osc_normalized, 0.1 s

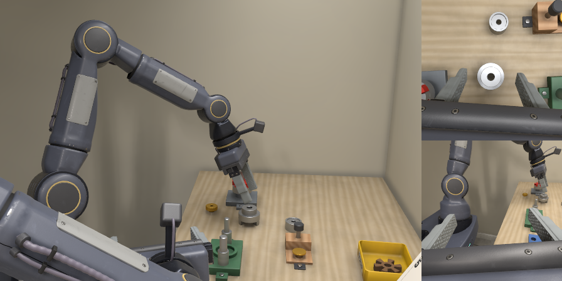R 353 -61 203, -38 92 -12, 92 39 2, 110. L 448 438 85, 41 -3 -91, -7 -100 0, 74. Base. Camera 550 -707 560, -16 94 -29, 99 17 0

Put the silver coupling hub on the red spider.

[0.000, 0.000, 0.000, 0.000, 0.000, 0.000, -1.00, -0.002, 0.004, -0.017, 0.000, 0.000, 0.000, -0.34, 0.000, 0.000, 0.000]
